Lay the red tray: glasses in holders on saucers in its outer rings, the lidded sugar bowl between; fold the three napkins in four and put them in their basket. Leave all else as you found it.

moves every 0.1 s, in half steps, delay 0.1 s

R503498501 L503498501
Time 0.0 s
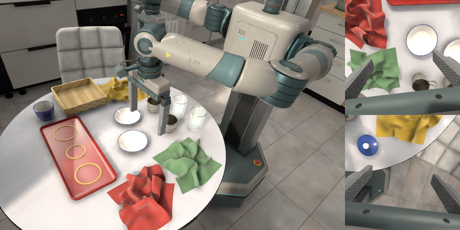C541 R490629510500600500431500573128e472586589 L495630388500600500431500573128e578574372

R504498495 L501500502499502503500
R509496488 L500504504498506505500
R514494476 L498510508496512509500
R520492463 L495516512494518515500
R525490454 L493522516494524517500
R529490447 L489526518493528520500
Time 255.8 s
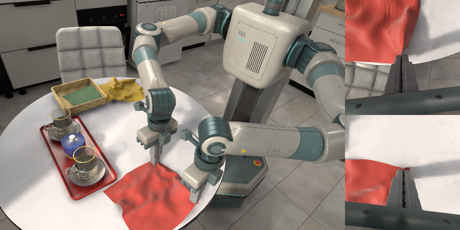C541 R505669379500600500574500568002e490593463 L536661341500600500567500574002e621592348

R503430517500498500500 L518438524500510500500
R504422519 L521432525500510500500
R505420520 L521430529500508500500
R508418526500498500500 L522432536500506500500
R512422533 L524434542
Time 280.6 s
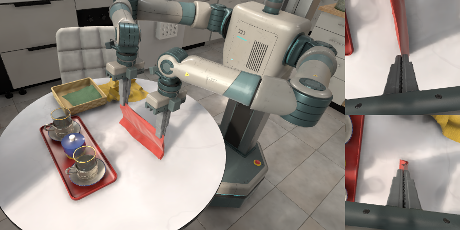C541 R471647428493600494573509568002e462582515 L508647389493600493572510569002e591579362

R527532524490500510500 L528534525491500512500
R527532524490500510500 L528532525492500509500
R527532524490500510500 L528532525492500509500
R528532525490500510500 L528532525490500510500
R528530525490500510500 L528530525491500512500
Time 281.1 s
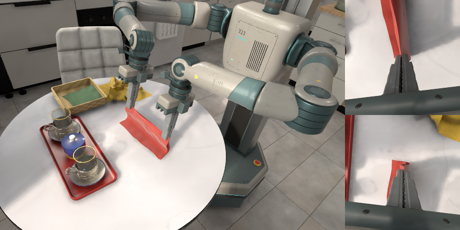C541 R477654433485598486571520567002e460586522 L513654394485598486571520568002e595582359

R530528524490500510500 L528528525489502513500e507508496
R531526526488500511500e498516524 L531526526489500513500e503510498
R531524526487500514500 L531526526488500511500
R532522528487500514500 L532524528489500513500
R532524528487500514500 L532524528487500514500
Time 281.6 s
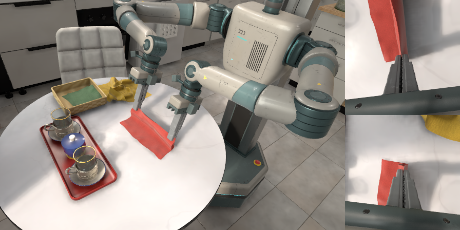C541 R482660438476595478569532565002e460590528 L518660400477595478569532565002e596585358

R532524528489500513500 L531522526487500514500
R528522525489500513500 L528520525488500511500
R527518524491500512500 L525520525490500510500
R522516519492500509500 L522516519492500509500
R517510513492500507500 L518512515493500508500
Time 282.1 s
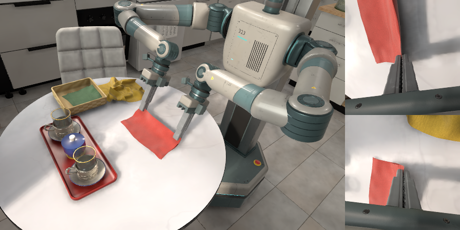C541 R488665444468590471566543562002e459595531 L524665405468590470565544562002e595589358

R511504507 L512506509
hold
R504498502
hold
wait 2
R502498499499500503516 L503498501500500500516
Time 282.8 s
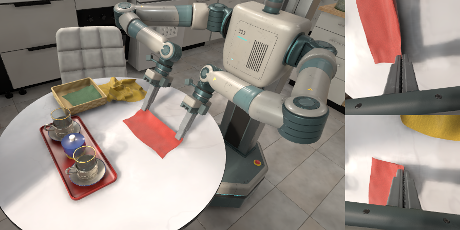C541 R490666445466589468565546560002e460597532 L526666407466588468564547561002e594591359

hold
hold
R503498501500500500500
hold
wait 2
R505500504502500499500 L506500503502500499500
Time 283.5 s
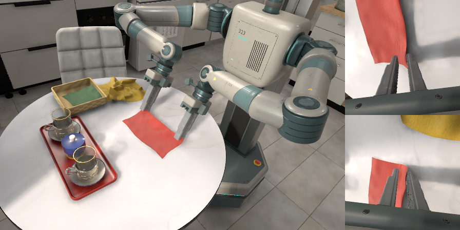C541 R490666445466588468565547560018e460597532 L526666407466588468564547561018e594591359

R509500508503498498500 L509500508502500496500
R515500514506498494500 L517500513504500495500
R520500519507498492500 L520500519507502492500
R526500522510500490500 L526498522508502491500
R530498524512500489500 L528498525511500487500
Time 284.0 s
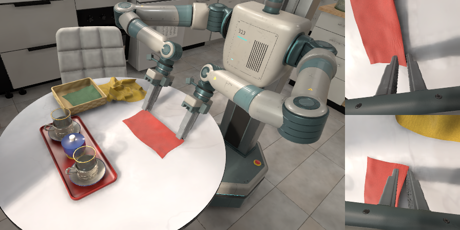C541 R492666448469590471565543562018e460597532 L528667409469590470566543562018e594591359

R530496524511500487500 L528496525511500487500
R527492524511500487500 L527492524513500486500
R520484519511500487500 L522484518512500489500
R513476511512500489500e498472497 L513474511512500489500
R507468505512500489500 L507470505511500487500e507474496
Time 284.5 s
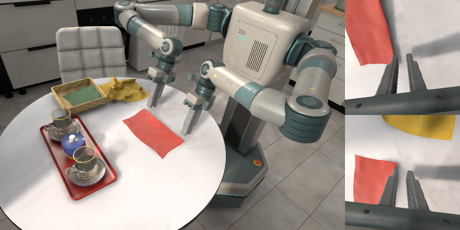C541 R497665452477595478569531565018e459595533 L533665414477595478569532565018e595590359

R505466502512500489500 L506466503511500487500
R504466502512500489500 L504466502509500488500
R504470502510500490500 L504468502510500490500
R504474502507500492500 L504474502509500492500
R503478501505500493500 L504480502506500494500
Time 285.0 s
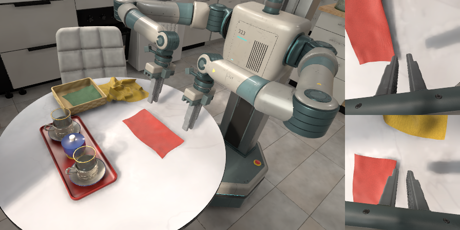C541 R497659453485598486571520568018e459589532 L534659414485598486571521567018e596585358

hold
hold
hold
hold
R503496498503494501500 L505496497502500499500
R505494493504488500500 L509494495
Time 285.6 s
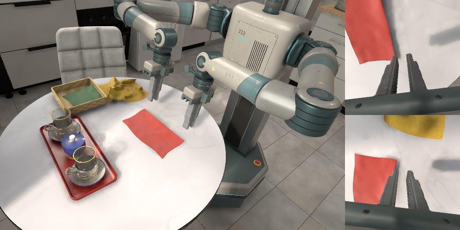C541 R498657453488599488571517568018e459588532 L534657415487598487572518567018e596583358

R507492487506478499500 L513494490
R508490482507470496500 L516492488503500498503
R509488479507462496500 L519490485
R510488476509458495500 L522490483504498495503
R510486476509454495500 L525490483
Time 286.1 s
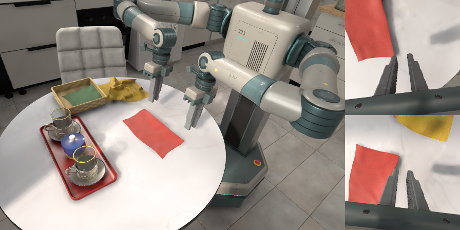C541 R498656450491599491560513579018e460587528 L536656413488599489572516567021e600583356

R510486476510454494500 L524490482504500495500
R510486476510454494500e506486462 L524488482
R509486474511454496500 L524488482504500495503
R510486473510454497500 L524488482
R510490473509454495508 L525490483504500495500
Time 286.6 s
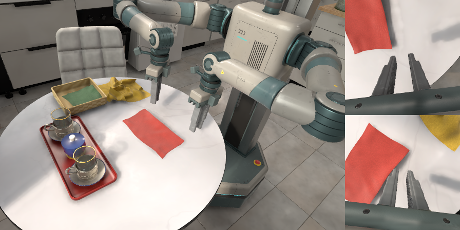C541 R500653445497600496531504595018e461584522 L541654409491599492572512568026e606582353

R509494472505454497500 L525490483504500495500
R507500468503454498513 L524490482504500495503
R508504466502452499500 L524488482
R508506466500452500507 L524488482502500496500
R508508466500452500500 L523488484502500496500
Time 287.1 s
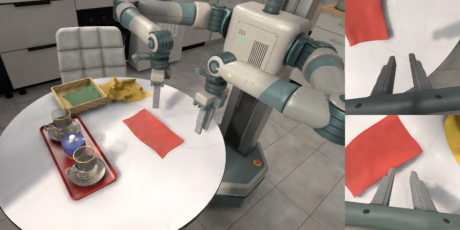C541 R502652439500600500497500600033e462584514 L546652405494600495572508568029e612582351

R508508466500454500507 L523490484504500495503
R507508464500454500500 L522490483504498495500
R507508464500454500507 L524490482
R507508464498452501500 L525488483504500495500
R507508464498452501505 L523488484504500495503
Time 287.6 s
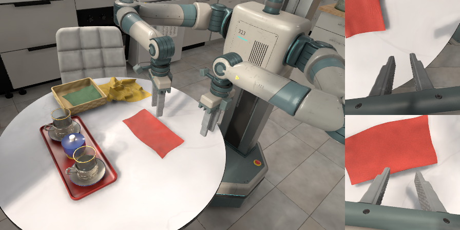C541 R503655431500600501463499593054e464586506 L550650401497600497572504569032e618581349

R508506466498456501500 L522488485e526494492
R508506470500460500503 L520490486502500496500e522492494
R507506475500468500500 L516492488
R504504482500474500500 L513494490
hold
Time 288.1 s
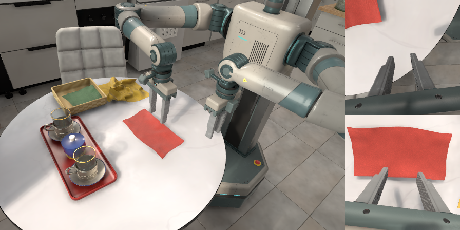C541 R505656424500600501436500577062e466588500 L555648398499600500572500569035e623580348

hold
hold
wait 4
L499498503
hold
hold
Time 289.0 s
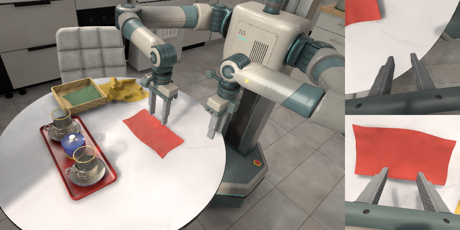C541 R505657423500600500432500573062e467588498 L555648397500600500572500569035e624580347

hold
R499504503
R500508504
R502516503
R501522502
R501528502e499514498
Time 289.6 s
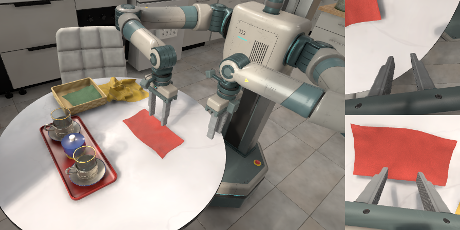C541 R505658423500600500432500573062e467589499 L555648397500600500572500569035e624580348

R501532502498498501500e500512500
R504534502e500514500
R506532506e499520503
R509528508
R514524513
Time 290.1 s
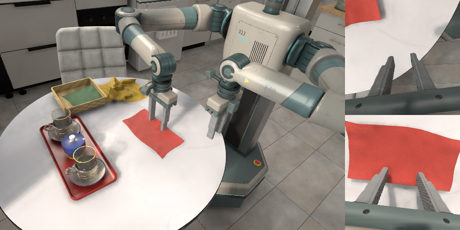C541 R505665423499600500431500572062e467592499 L555648397500600500572500569035e624580348

R517518518
R518514520
R517508518
R514506513
R509502508
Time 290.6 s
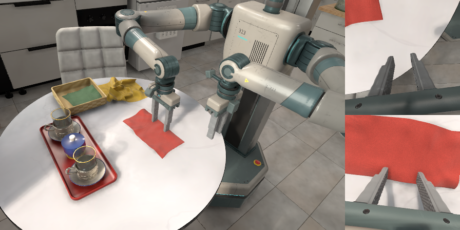C541 R508669426499600500431500572062e466594500 L555648397500600500572500569035e624579347

hold
hold
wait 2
R501502502
R501504502
R501508502
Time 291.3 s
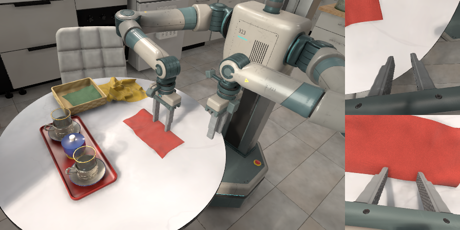C541 R509670427500600500431500572062e466595500 L555648397500600500572500569035e624579347

R501508502500500500490
R501508502500500500490
R501510502500500500490 L501498502502500499500
R501508502
R501508502502500499497
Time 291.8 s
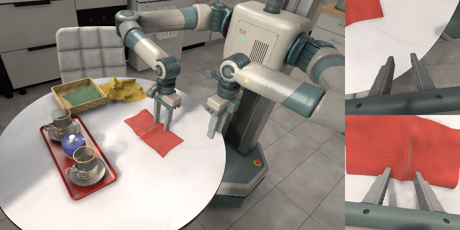C541 R509670427499600499431500572050e466595500 L556648397500600500572500569035e624579347

R501506502
R501506502500500500490
hold
R499506503500500500490
R501506502500500500490
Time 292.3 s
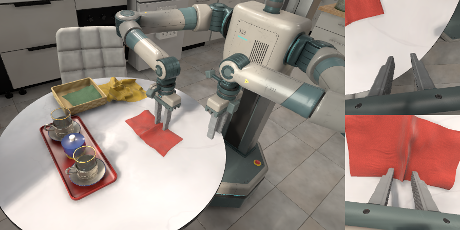C541 R509670427500600499431500572028e466595500 L555648397500600501572499569035e624580347

R501506502502500499497
hold
hold
hold
R499506503500500500490
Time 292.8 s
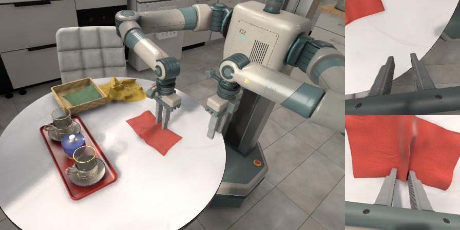C541 R509670427500600500431500572025e466595500 L555648397500600501572499569035e624580347

R499506503500500500490
R500506504500500500496
hold
R500506504500502500493
R499506503500500500493
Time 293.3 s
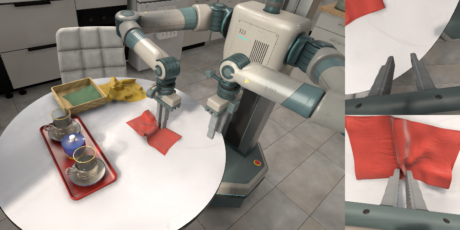C541 R509670427500600500431500572008e466595500 L555648397500600501572499569035e624580347

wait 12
R502506503
hold
hold
hold
hold
hold
hold
hold
hold
hold
hold
hold
R499508503
hold
hold
R502506503
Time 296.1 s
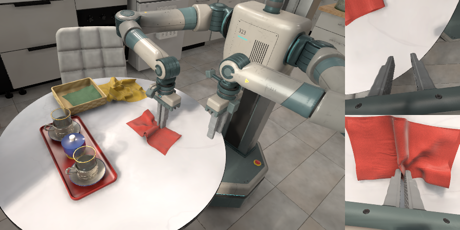C541 R509670427500600499431500572008e466595500 L555648397500600501572499569035e624580347

hold
hold
hold
hold
hold
hold
hold
R499508503
hold
hold
R502506503
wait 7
R499508503
hold
hold
R502506503
hold
hold
R501502502
R501502502503502501513
hold
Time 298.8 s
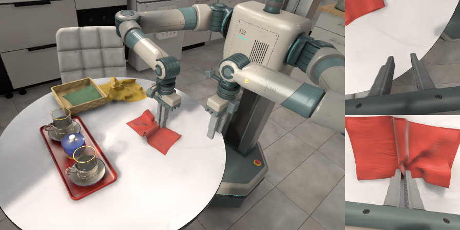C541 R509670427500600499431500572008e466595500 L555648397500600501572499569035e624580347

R501500502503502501521
hold
R502496503
hold
R501496502
hold
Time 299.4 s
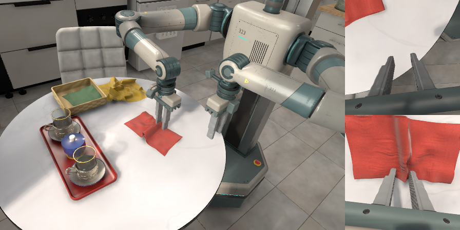C541 R509670427500600501432499573028e467595499 L555648397500600501572499569035e624580347

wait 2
R497498499
R494496497
R490496490
R485496486497500499500
R483496482
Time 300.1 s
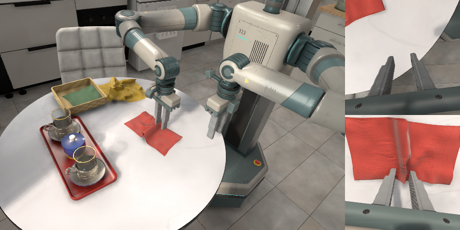C541 R508669426500600501432499573028e467595499 L555648397500600501572499569035e624579347

R478496482
R478496481
R478498481
R479498480
R480498481
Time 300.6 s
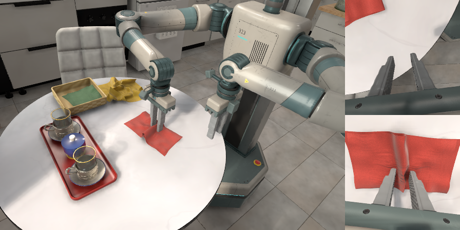C541 R504669422500600500432500573028e467595498 L555648397500600501572499569035e624580347

R485498486
R488500491
R494500494
hold
R500498500
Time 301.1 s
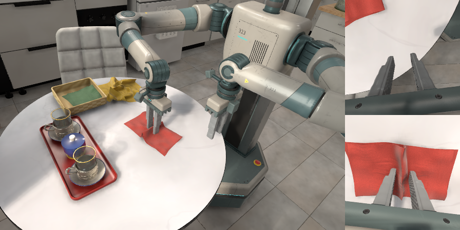C541 R500669419500600500432500573028e468595497 L555648397500600501572499569035e624579347

hold
hold
R501498502500498500490
hold
hold
hold
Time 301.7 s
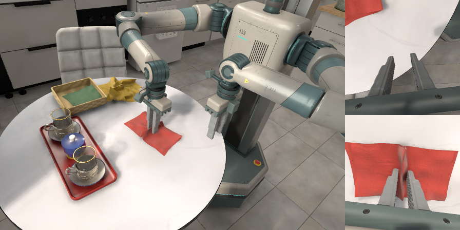C541 R500669419500600500431500572018e468595497 L555648397500600501572499569035e624579347

R501498502500500500491
hold
hold
hold
R501498502500500500495
hold
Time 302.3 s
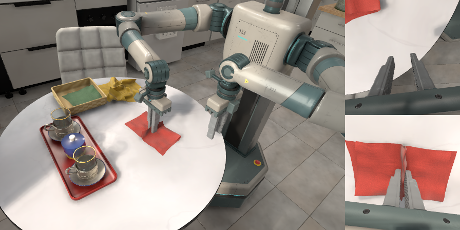C541 R500669419500600500431500572002e468595497 L555648397500600501572499569035e624580347

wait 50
R501492502
R501486502
R500474500
R500466500498502501500
R500458500
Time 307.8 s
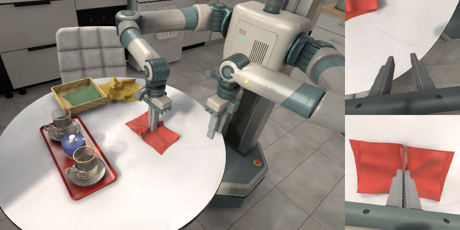C541 R500667419500600500431500572002e468594497 L555648397500600501572499569035e624580347

R501454502
R501454502
R501456502
R501464502
R501472502
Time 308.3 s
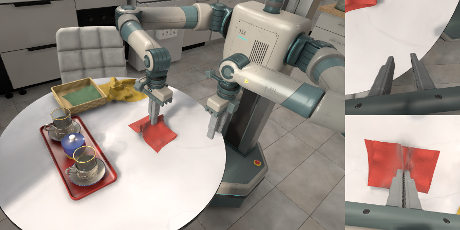C541 R500658418500600499432500573002e467589497 L555648397500600501572499569035e624580347

hold
hold
hold
hold
R501488502
R502478503
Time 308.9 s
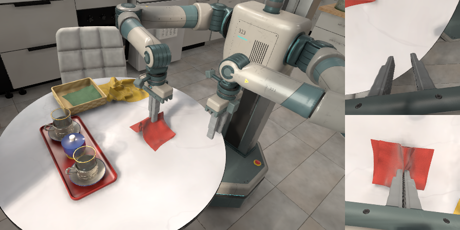C541 R500655418500600500432500573002e467587497 L555648397500600501572499569035e624580347

R501464502
R502452503
R503442501
R501434502
R499432503502500499500
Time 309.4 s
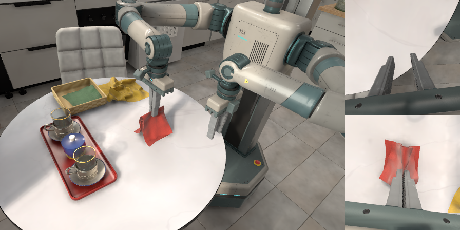C541 R500647419500600499432500573002e467583497 L555648397500600501572499569035e624580347

R494436506502502499500
R479446512502506499500
R464458518500510500500e494478522
R451470523500514500500e492480530
R443476525500516500500
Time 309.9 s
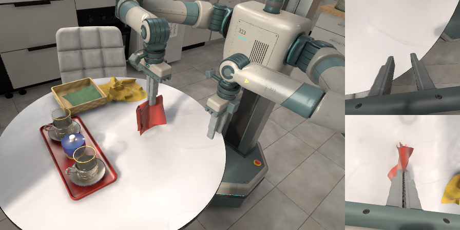C541 R496635420500600500434500575002e467577499 L555648397500600501572499569035e624579347

R440480527500516500500
R440478527500516500500
R440478527500516500500
R440480527500516500500
R440480527501516502500
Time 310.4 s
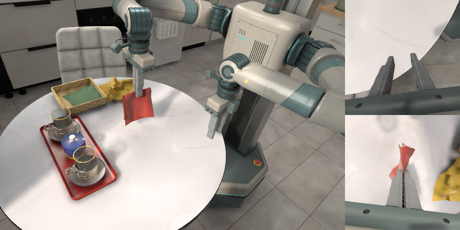C541 R483631425501600500443500583002e465574507 L555648397500600501572499569035e624580347

R440480527501516502500
R440480527499518503500
R440480527498518501500
R443480525498516501500
R448482525500514500500
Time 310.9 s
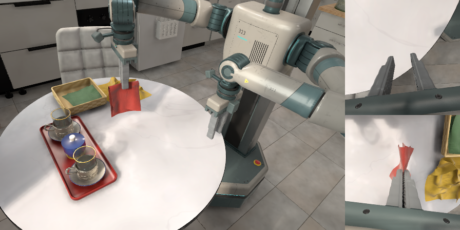C541 R470628431500600500454500589002e463573514 L555648397500600501572499569035e624580347

R458484519501512502500
R469488515
R483492510501506502500
hold
hold
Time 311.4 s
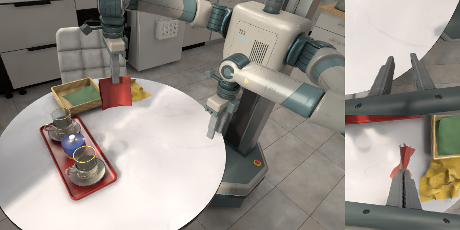C541 R463625434500600500460500592002e463572518 L555648397500600501572499569035e624580347

R501498502500500500500
hold
hold
hold
hold
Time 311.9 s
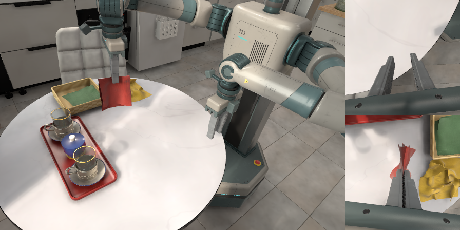C541 R463625434500600500460500592002e463572518 L555648397500600501572499569035e624580347

hold
hold
hold
R495498503497504499500 L498498505
R485498506497508499500 L494498510
R472498511496514500500 L490498515
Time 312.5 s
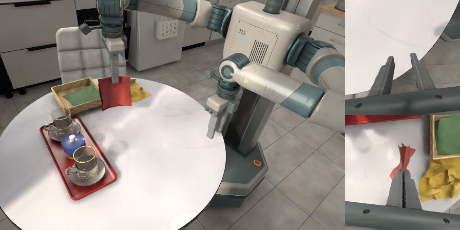C541 R462625434500600500461500592002e463572518 L555648398500600501573499569035e624580348

R461498517496518500500 L487498521
R455498521493524499500 L483498526
R448496522493526499500 L480498530
R445496524493528499500 L480498530
R442496524493528499500 L480498530
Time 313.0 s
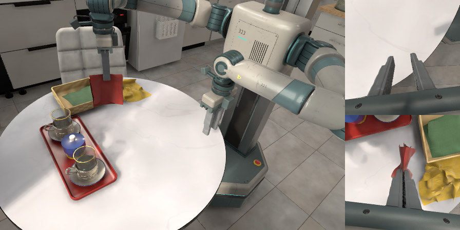C541 R453625437500600496476504597002e462574523 L552648402500600501573499569035e619579349

R442496524493528499500e497500523 L479498528
R442496524494528501500 L478498531
R443496525492528502500 L478498531
R445498524492528502500 L478498531498500501500
R445498524491528500500 L480498530
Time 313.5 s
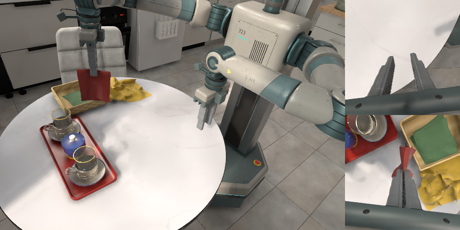C541 R441625442499600491496509599002e461574529 L547648408500600501572499569035e611579352

R444496523493528499500 L480496530
R442496524493528499500 L480496530
R442496524493528499500 L479498528
R444496523492528502500 L480498530
R445496520492530502500 L480498530
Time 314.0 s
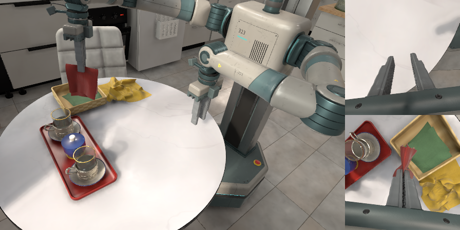C541 R428625447498599486516515598002e460575534 L542647414500600500572500569035e603578355

R445498513490532503500 L480498530
R445500504491534505500 L480498530
R444500495490534506500 L480498530e469498518
R445502488489536509500 L480498530e466494521
R445502483487538510500 L479498528
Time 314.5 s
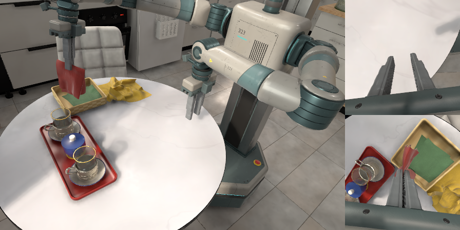C541 R416625448491598480538521590002e460576536 L537647420500600500572500569035e596578359

R446502482487538510500 L479498528
R446502482487538510500 L480498530
R446502482487538510500 L480498530
R446502482487538510500 L478498531
R445502485488536511500 L480498530
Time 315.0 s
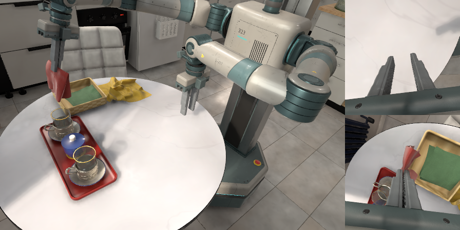C541 R404626444479595476559532574002e460578534 L532647426500600500572500569035e589577363

R450508485489534509500 L480498530
R456514488491530508500 L480496530
R469528490492522507500 L480496530
R482540492 L479498528
R495546496 L480498530
